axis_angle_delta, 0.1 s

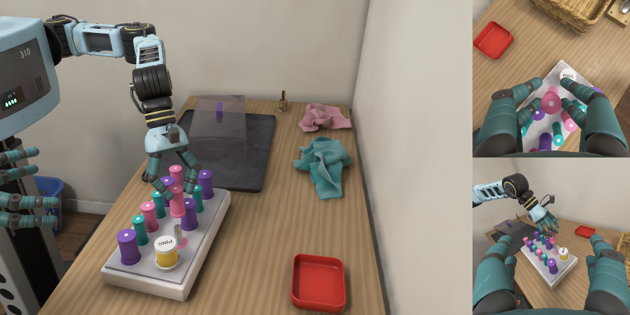R 426 -321 323, 60 76 -26, 74 -65 -17, 112, tips 19 -66 131, 19 66 131, -19 66 131, -19 -66 131. L 574 -137 208, 30 -35 -89, -76 -65 0, 26, tips 19 21 131, 19 -21 131, -19 -22 131, -19 22 131. Base. Camera 864 -713 682, -23 82 -53, 96 27 -1

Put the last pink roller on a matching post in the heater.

right position: 0.0 0.0 0.0
left position: 0.0 -1.0 -1.9; rotation: -0.49 -0.74 -0.46 0.4; gripper: 2.6; thumb: 0.0 0.0 0.0; index: 0.0 0.1 0.0; middle: 0.0 1.1 -0.3; ring: 0.0 -1.2 -0.4
base: 0.0 0.0 0.0
